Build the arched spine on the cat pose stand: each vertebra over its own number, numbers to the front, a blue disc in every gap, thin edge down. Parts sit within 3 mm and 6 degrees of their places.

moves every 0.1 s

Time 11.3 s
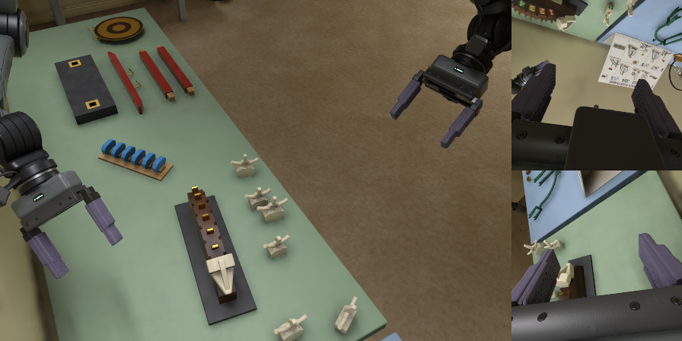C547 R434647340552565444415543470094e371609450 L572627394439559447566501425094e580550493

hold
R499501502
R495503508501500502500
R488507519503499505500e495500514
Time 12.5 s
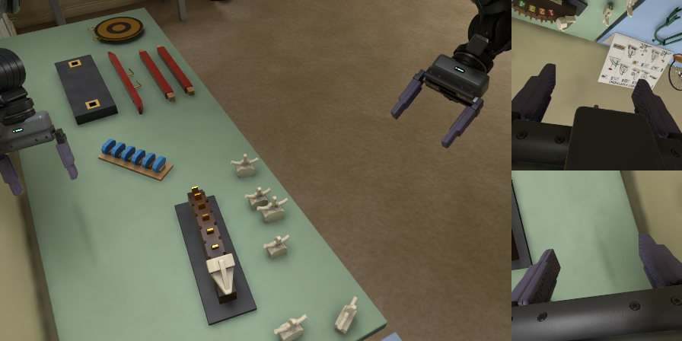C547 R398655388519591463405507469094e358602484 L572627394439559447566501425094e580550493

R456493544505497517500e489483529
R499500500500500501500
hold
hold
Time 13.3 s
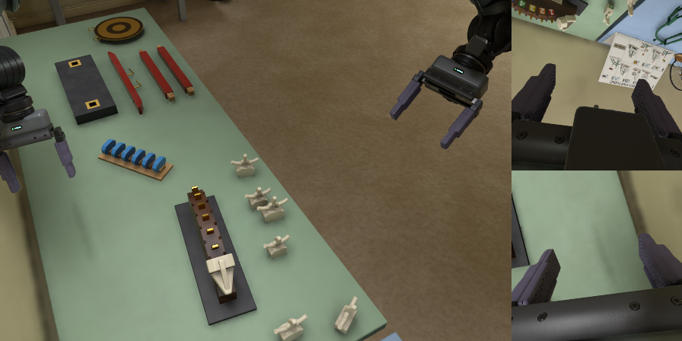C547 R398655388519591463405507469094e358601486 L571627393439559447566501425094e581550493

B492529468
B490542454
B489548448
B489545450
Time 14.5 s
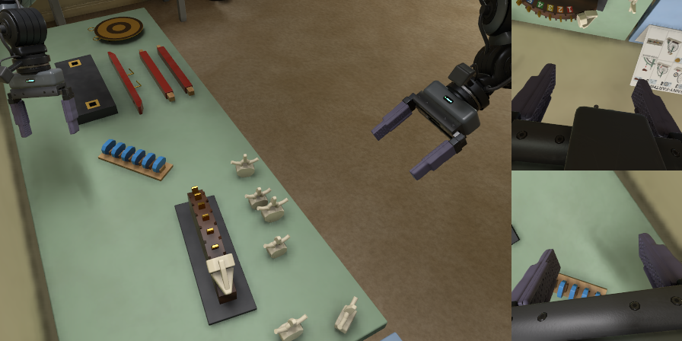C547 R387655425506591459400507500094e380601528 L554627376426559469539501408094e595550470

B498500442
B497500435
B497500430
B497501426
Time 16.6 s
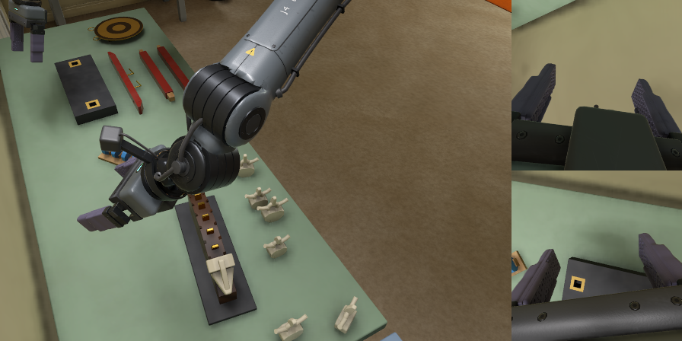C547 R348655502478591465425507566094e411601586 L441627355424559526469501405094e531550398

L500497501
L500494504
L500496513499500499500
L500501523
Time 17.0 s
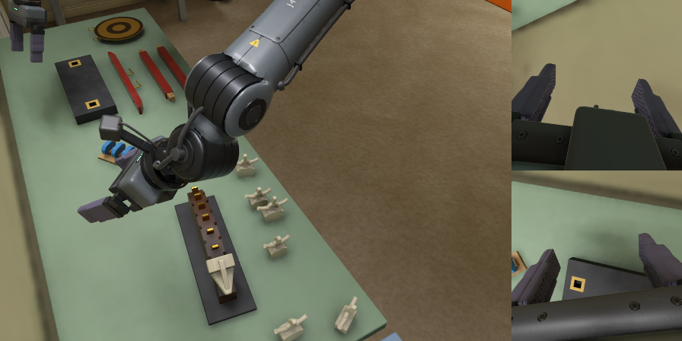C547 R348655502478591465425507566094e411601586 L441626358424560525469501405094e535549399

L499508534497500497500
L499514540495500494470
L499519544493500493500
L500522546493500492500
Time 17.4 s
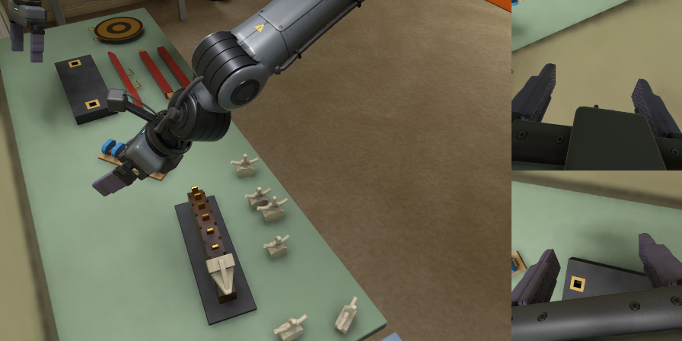C547 R348655502478591465425507566094e411601586 L440631375429567521469496405094e544550403

L500524548493500491500
L500525547494500491500
L499526546495501492500
L499527545496501493500
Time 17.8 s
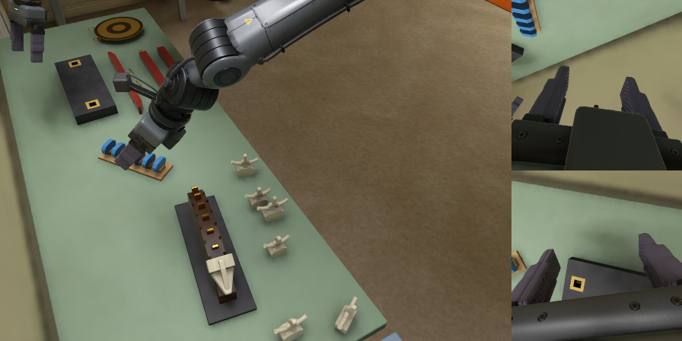C547 R348655502478591465425507566094e411601586 L440643396439578514468491406064e547554405

L500529545497502494500
L500530545498502494500
L499531544499502494500
L499533543500502495500
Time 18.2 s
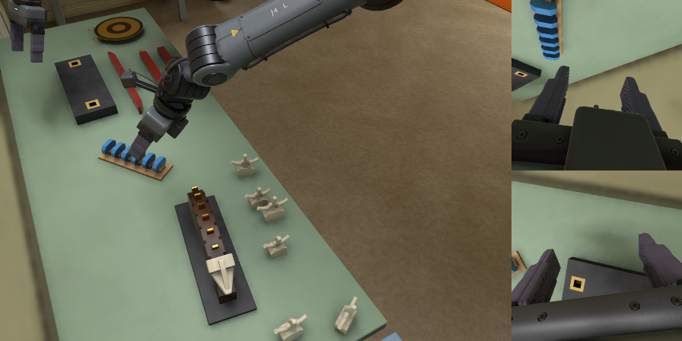C547 R348655502478591465425507566094e411601586 L440658418448584513464492407064e543561406

L500534542501503496500
L500536540502503496500
L499539536503503496500e480522506
L500541533503503497500e479523508
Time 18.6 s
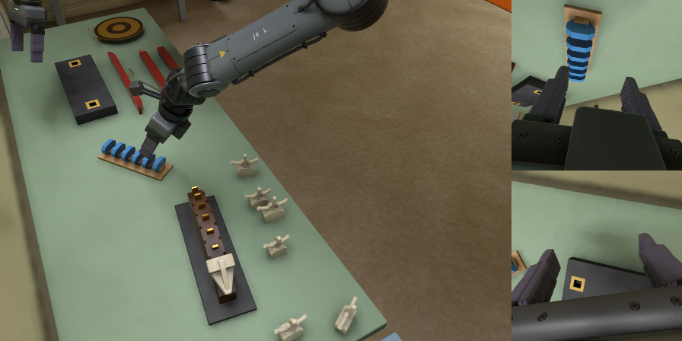C547 R348655502478591465425507566094e411601586 L440675436453587518459497409064e535572409

L500539525503502498500
L500536517502501499500
L500526507
L500516502
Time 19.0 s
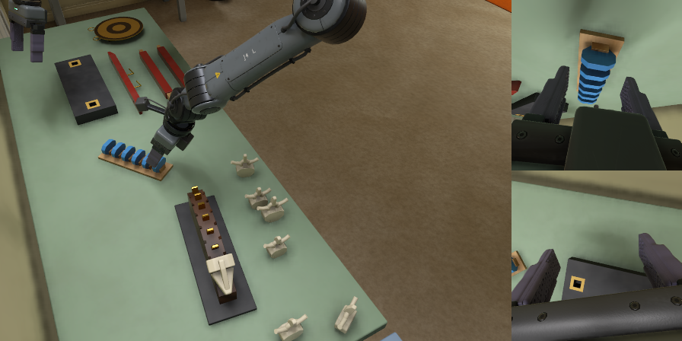C547 R348655502478591465425507566094e411601586 L440689442455587521458500409064e529580413

L500507500
hold
L501500500
L501500499
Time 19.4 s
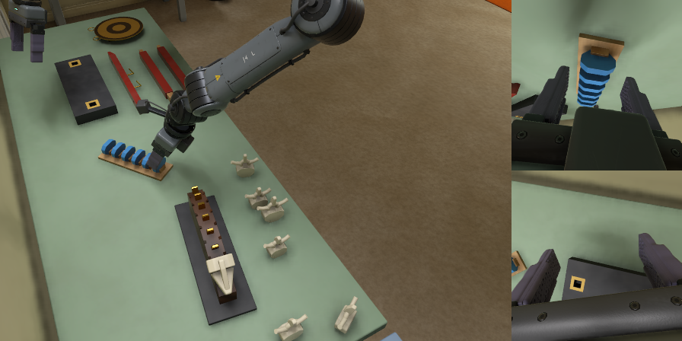C547 R348655502478591465425507566094e411601586 L440690442455587521458500409064e528581414

hold
hold
L500504500500500500496
L500509500
L500514500
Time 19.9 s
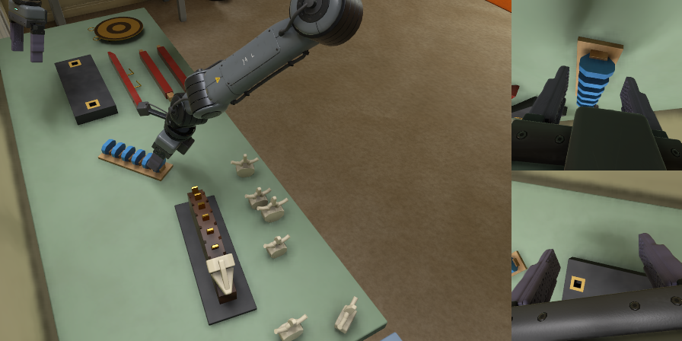C547 R348655502478591465425507566094e411601586 L440692442455587521458500409064e528582415

L500517499501500500500
L500516500
L500513500
L500508501
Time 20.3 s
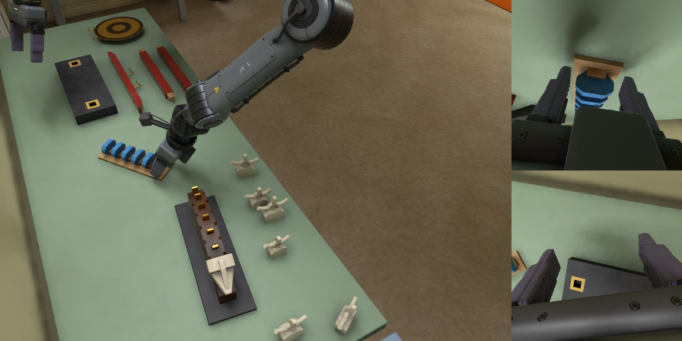C547 R348655502478591465425507566094e411601586 L440699442455586522458501409060e525585417

L500504500
L500502499
hold
hold
L500500500500500500472
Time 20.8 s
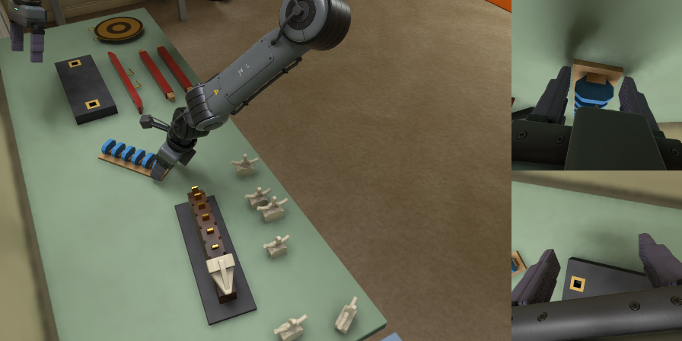C547 R348655502478591465425507566094e411601586 L440700442455586522458501409060e524586417

hold
hold
hold
hold
hold
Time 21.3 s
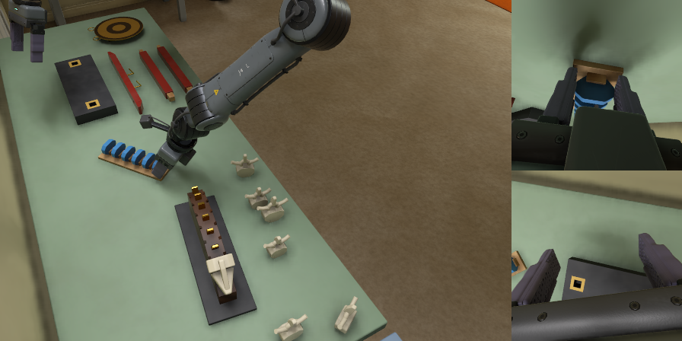C547 R348655502478591465425507566094e411601586 L440700442455586522458501409046e524586417

hold
hold
L500496500
L500491500
L501483498
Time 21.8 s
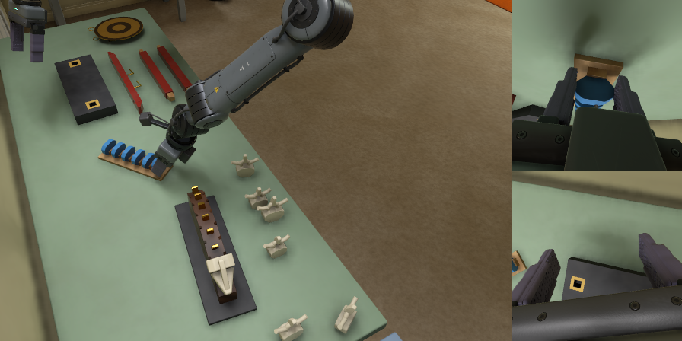C547 R348655502478591465425507566094e411601586 L440697442455587521458501409046e525585417

L502477497499498499500
L505474491499494498500
L507474484499488496500
L510476478499482494500
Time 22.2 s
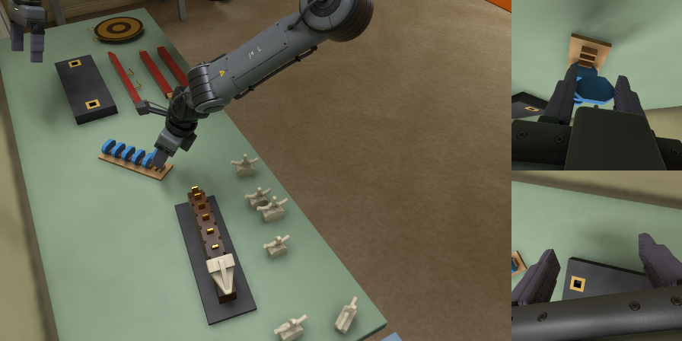C547 R348655502478591465425507566094e411601586 L442685436456589514471501404046e531579413

L511479475499476494500
L514481469499471494500
L517481465499467494500
L520482461500464494500
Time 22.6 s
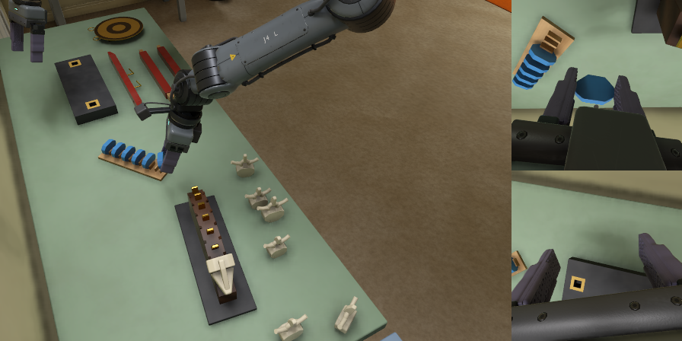C547 R348655502478591465425507566094e411601586 L448678424462592496510500401046e540574413

L521483458502462496500
L521485457503461497500
L522487457504461498500
L523488457505460499500
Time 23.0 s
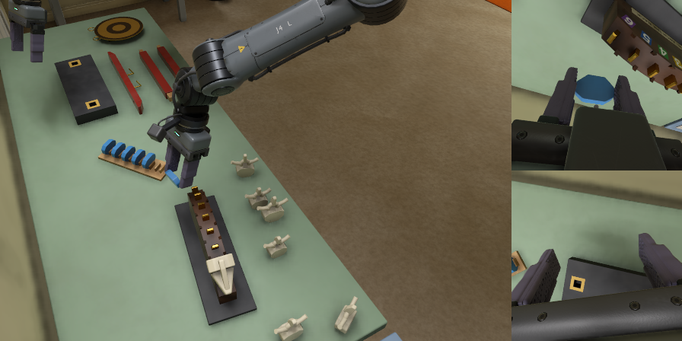C547 R348655502478591465425507566094e411601586 L459670403475595480570503429046e545571413

L523490457506461499500
L523492458507461499500
L522493459508462499500
L521496462508464498500e489497493
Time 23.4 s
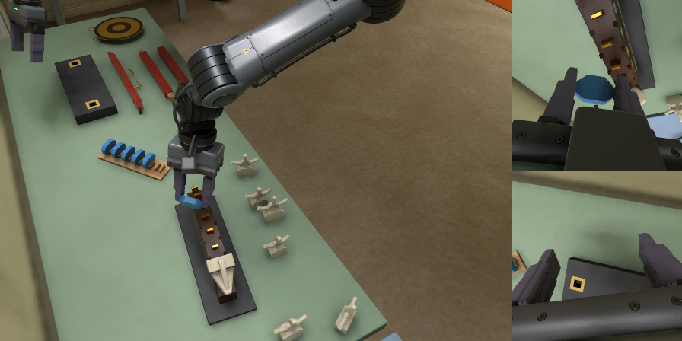C547 R348655502478591465425507566094e411601586 L468667386487597480596507474046e546569412

L519498466508467498500
L517500470508472497500
L515502474507476497500
L513505476505482497500
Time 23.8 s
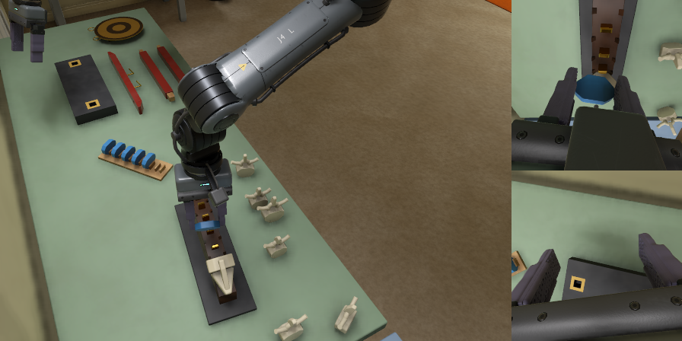C547 R348655502478591465425507566094e412601586 L476667371499599489597503523046e539569409

L513509478504487497500
L509513484502492499500
L505516491
L502515497500499499500
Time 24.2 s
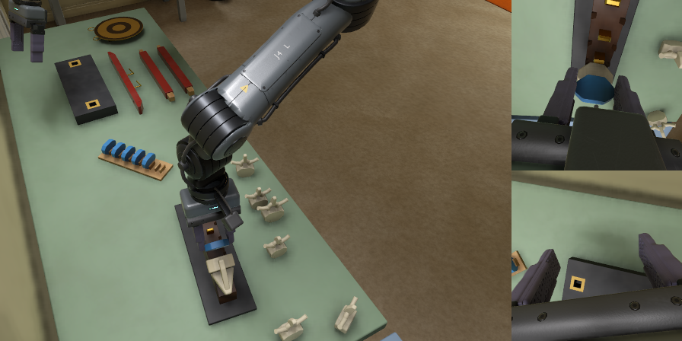C547 R348655502478591465425507566094e412601586 L480673365502600492595500532046e534571408

L500510499
hold
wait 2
L500500500
L500501500
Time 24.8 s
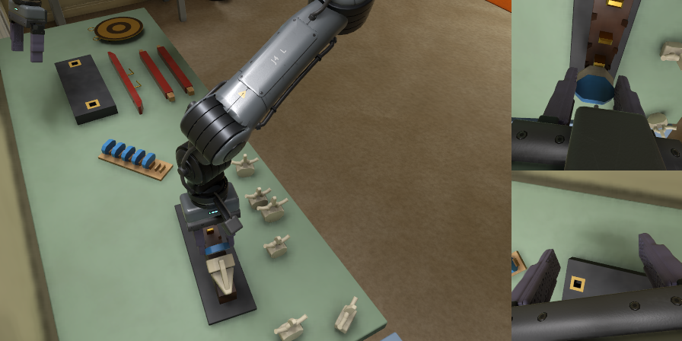C547 R348655502478591465425507566094e411601586 L480675365503600492595500533046e532572408

L500503500
L500506501
L500509501
L500511502
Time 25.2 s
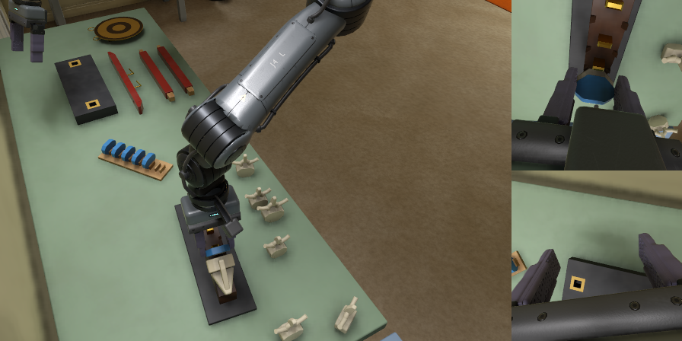C547 R348655502478591465425507566094e411601586 L480677365503600492595500533046e531573409

L499510502
L499508502
L500505502
L500503501
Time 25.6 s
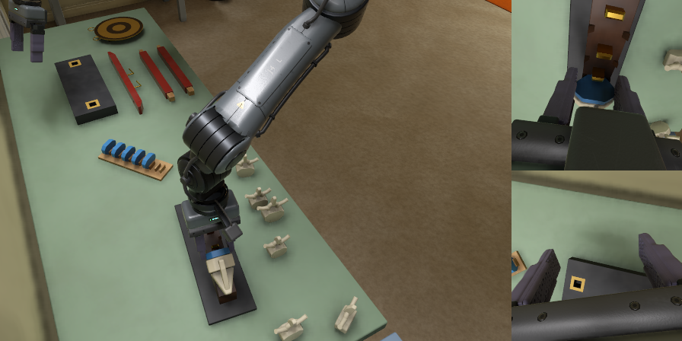C547 R348655502478591465425507566094e411601586 L480681366503600492595500533046e530574409

hold
hold
L500501501501500500510
hold
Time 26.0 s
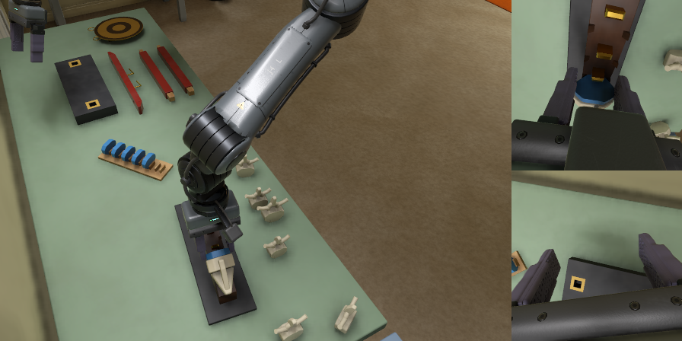C547 R348655502478591465425507566094e411601586 L480681366503600493595500533046e530574409

hold
hold
hold
L500496499
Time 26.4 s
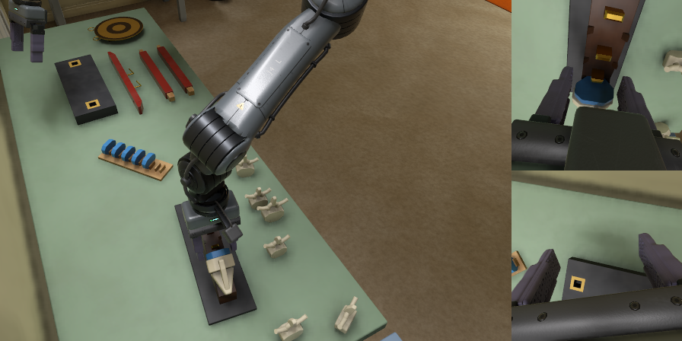C547 R348655502478591465425507566094e411601586 L480681366503600493595500532056e529575409

L500492498
L501485497
L502480498
L506479504498500500500
